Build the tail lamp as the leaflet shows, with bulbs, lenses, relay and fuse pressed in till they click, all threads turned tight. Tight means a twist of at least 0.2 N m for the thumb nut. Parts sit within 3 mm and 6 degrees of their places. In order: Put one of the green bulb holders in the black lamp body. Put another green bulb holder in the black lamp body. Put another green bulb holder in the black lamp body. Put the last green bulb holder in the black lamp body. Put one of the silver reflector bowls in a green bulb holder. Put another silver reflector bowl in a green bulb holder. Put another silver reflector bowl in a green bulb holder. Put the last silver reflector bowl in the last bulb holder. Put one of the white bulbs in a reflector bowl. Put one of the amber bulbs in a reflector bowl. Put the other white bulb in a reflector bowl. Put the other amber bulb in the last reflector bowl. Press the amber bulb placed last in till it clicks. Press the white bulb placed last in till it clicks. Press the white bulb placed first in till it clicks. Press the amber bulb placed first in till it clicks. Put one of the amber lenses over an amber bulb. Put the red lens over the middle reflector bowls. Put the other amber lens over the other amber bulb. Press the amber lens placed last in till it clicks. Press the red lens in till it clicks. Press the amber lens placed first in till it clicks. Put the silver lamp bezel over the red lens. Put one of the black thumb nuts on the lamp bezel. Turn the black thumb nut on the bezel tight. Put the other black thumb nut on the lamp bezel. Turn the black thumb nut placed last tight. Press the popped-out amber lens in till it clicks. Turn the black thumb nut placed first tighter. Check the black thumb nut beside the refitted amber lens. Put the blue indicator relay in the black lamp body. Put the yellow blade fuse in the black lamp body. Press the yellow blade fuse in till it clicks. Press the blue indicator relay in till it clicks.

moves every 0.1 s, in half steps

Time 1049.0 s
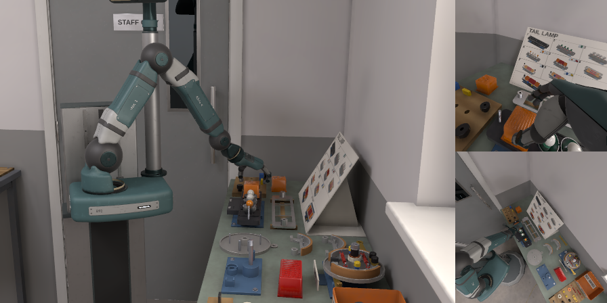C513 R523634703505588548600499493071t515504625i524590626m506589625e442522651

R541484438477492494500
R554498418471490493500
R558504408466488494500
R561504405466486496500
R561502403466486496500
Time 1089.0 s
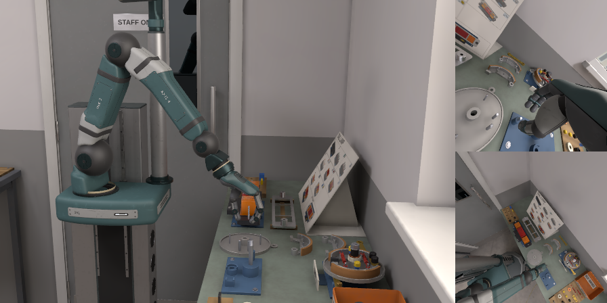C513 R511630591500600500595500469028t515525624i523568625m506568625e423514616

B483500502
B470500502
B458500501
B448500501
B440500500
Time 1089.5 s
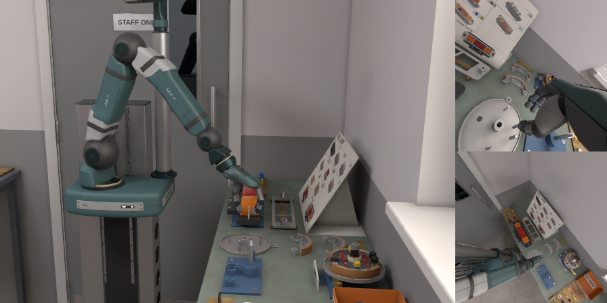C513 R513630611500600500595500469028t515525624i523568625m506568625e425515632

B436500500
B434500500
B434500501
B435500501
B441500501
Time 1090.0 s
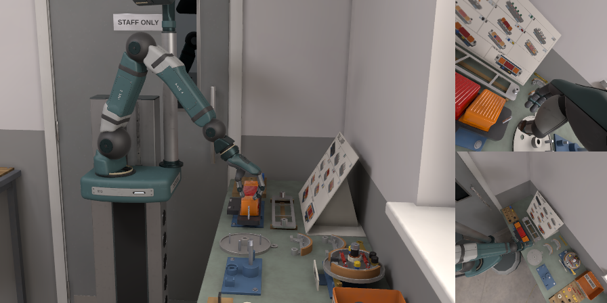C513 R516630646500600500595500469028t515525624i523568625m506568625e428515666

B449500501
R499500496 B459500500
B471500500
B484500500
hold
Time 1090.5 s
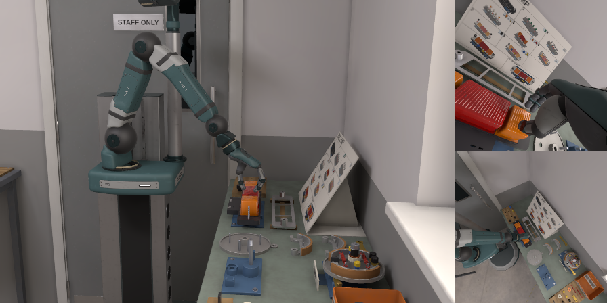C513 R517630662500600500595500469028t515525624i523568625m506568625e429514686

hold
hold
hold
hold
hold
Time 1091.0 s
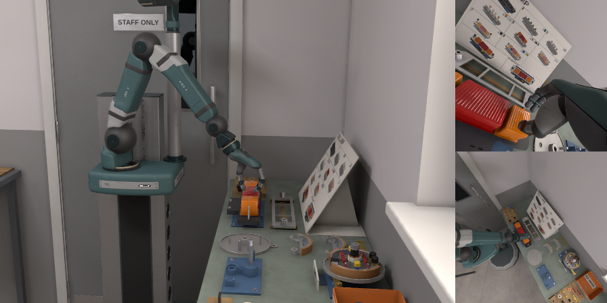C513 R517630662500600500595500469028t515525624i523568625m506568625e429514686

R500488500
R500480500
R499494496
R499518494500502500500
R501532494
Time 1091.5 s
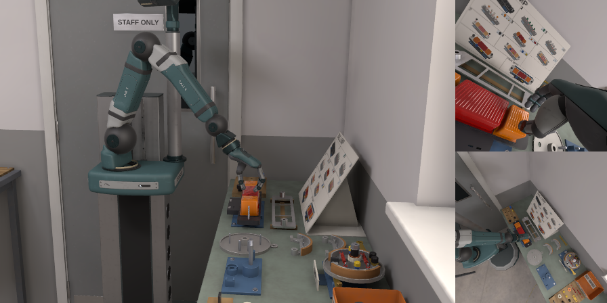C513 R517630661500600500595500469028t515525624i523568625m506568625e429514686

R500532498
R498520500
hold
hold
hold
R500508500
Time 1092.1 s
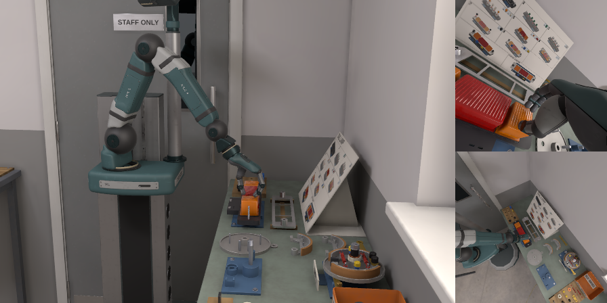C513 R517634661500600500595500469028t515525624i523568625m506568625e432516685

R500518500
R500522500
R500520500
R500524500
R500530500i500501500
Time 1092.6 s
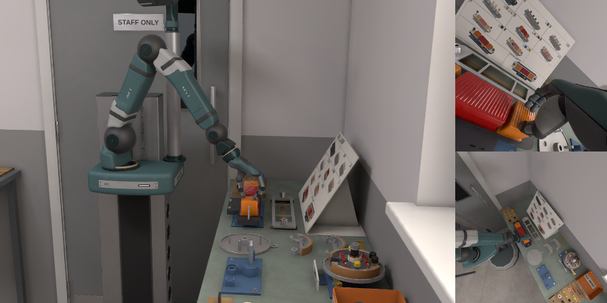C513 R517636661501600500595500469028t514525624i523567625m506568625e435517684

hold
hold
Rt501503500m500499500
Rt502508499i500498500m500497500
R498526500t502513498i500495500m500495499
R498514500t502515497i500494499m500494498
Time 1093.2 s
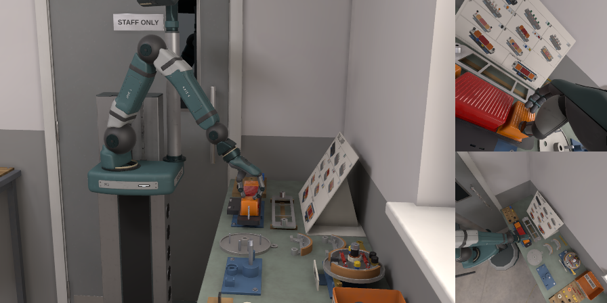C513 R517636661500600500595500469025t514526624i523567625m506565624e435517684

R498498500t502514497
R497484508498498500500t501505499i500496499m500499500
R497472518498494500500t499489503i500505501m500506502
R502478537500490500500i500506501
R505492533500492500500
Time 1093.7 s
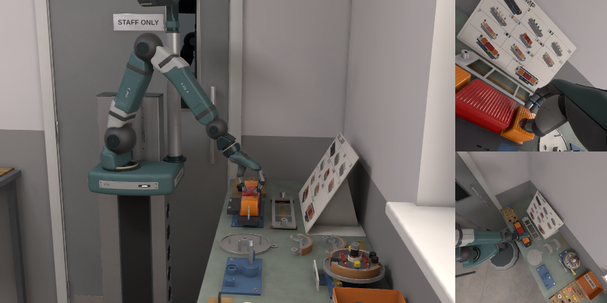C513 R517633666500600500596500473025t515528624i523568625m506568625e431515686

hold
R499500504
R500500500
R500500510500498500500
R502500525500494500500
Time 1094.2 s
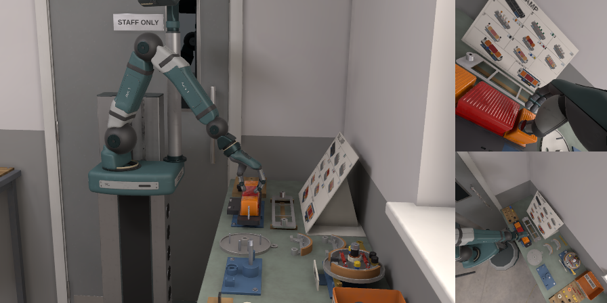C513 R518632668500600500597500475028t515526625i523568625m506568625e431515687

R502500549500488500500
R505500570500484500500
R506504572500484500500
R507512558500486500500
R504520535
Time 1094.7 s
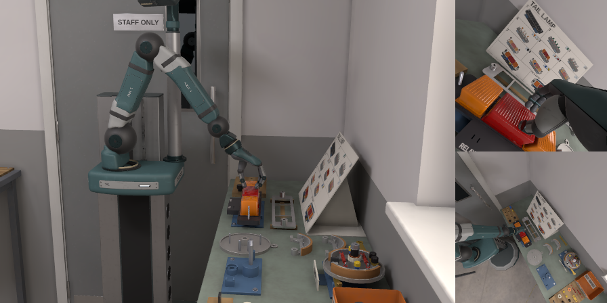C513 R519634682500600499599500487028t515526625i523568625m506568625e432515690

R501528516
R499528504
R498526502
R500528500t501500500
R500528500
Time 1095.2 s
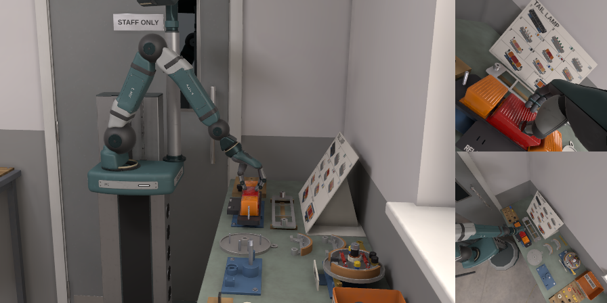C513 R519636684500600500599500487028t514525624i523568625m506568625e435516690

R498528500500500500500
Ri501501501
Rt502503500i501500500m500499500
R498516500t502508499i500498500m500497500
R498502500t502512498i500496499m500495499
R499488504500498500500t502511498
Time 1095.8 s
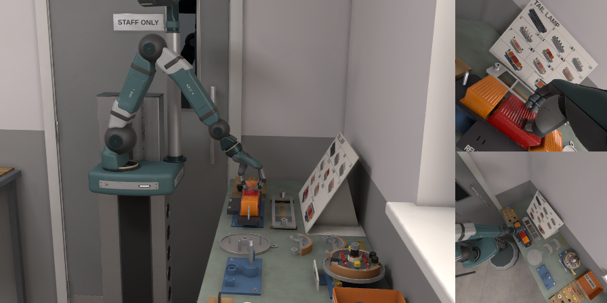C513 R519636684500600500599501487018t515533623i523566625m506565624e434516690

R500474512500496500500t501495501i500501501m500503501
R501474533500492498500
R505488556500486498500i500503501
R504498547500488500500
hold
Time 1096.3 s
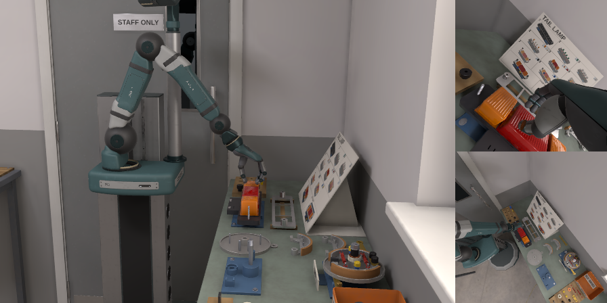C513 R520632693500600500600500495028t515526624i523568626m506568626e431515693

hold
R499500506500498500500
R504500537500490500500
R507502568500484500500
R505508568500484500500
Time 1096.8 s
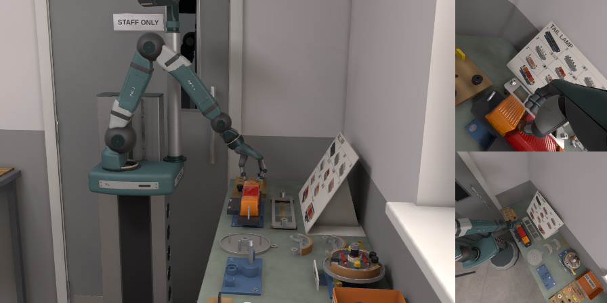C513 R520633701500600500600500503028t515526624i523568626m506568626e432515695

R504516551500490500500
R502524527502494500500
R500528512
R499528504
R498528502500500500500
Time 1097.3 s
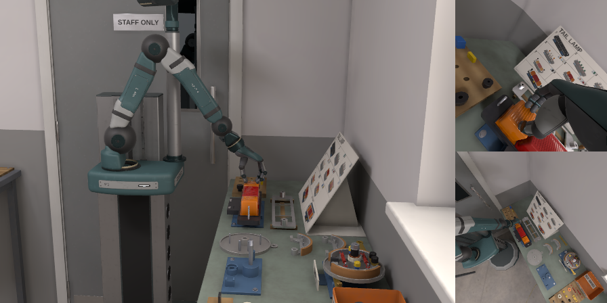C513 R521636706500600500600500507028t515525624i523567625m506568625e436516696

R498528500i501501500
R498528500
hold
Ri501502501
R498526500t501500501
R498514500t500493502i501509502m501509502
R498500500t500479502i501521502m501522502
R505482493500502500500t500471500i501530500m500527501
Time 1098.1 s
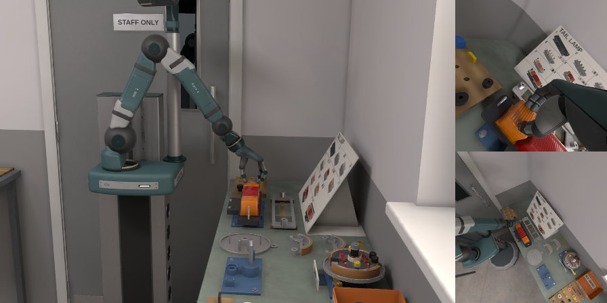C513 R521636706500600500600500507039t515519626i524572626m507574626e435516696

R517468483500504500500t500473499i500527499m500527499
R539470464498508500500i499516498
R558486447498510500500t500494499i499506499m500507499
R572502433498512500500
R575512427498512500500
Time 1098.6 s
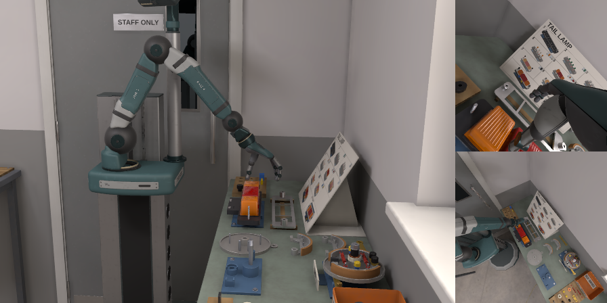C513 R532631696499600499600501500092t515494625i524600625m507600625e439518694

R571526429498512498500
R566542434498510498500
R551556450498506500500
R534560465498504500500
R515550480
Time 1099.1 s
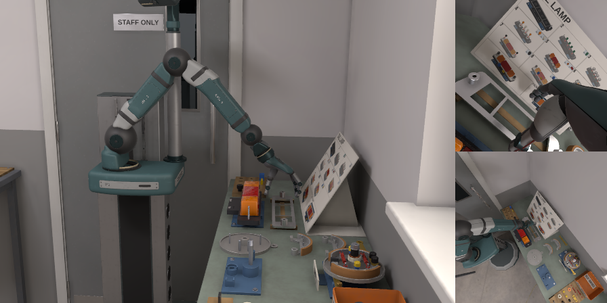C513 R547643682499600498600501492092t515494624i524600625m507600625e455528688

R505536493
R500518498
hold
hold
R500500500
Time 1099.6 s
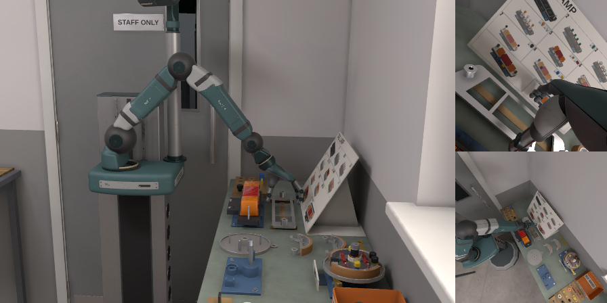C513 R548647681500600498600500492092t515494624i524600625m507600625e458531688

R500502500
R500510500
R500520500
R500530502
R500536502
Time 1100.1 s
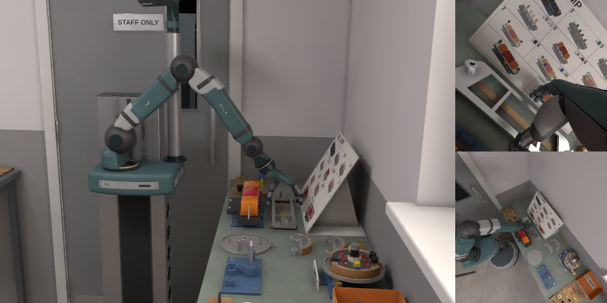C513 R548652681500600498600500492092t515494624i524600625m507600625e461533688

R500532500
R500524500
hold
hold
hold
Rt500505500i500494500m500495500
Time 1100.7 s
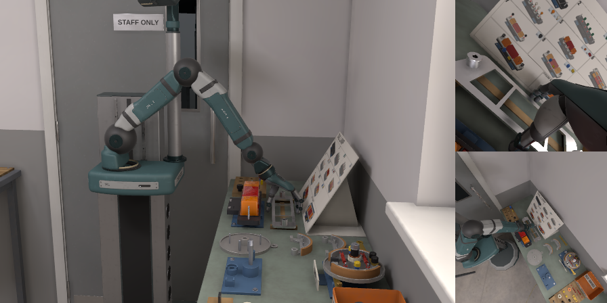C513 R548656681500600498600500492092t515494624i524600625m507600625e463536687

hold
Rt500505500i500495500m500495500
Rt500504500i500495500m500495500
Rt500504500i500495500m500495500
Rt500504500i500495500m500495500
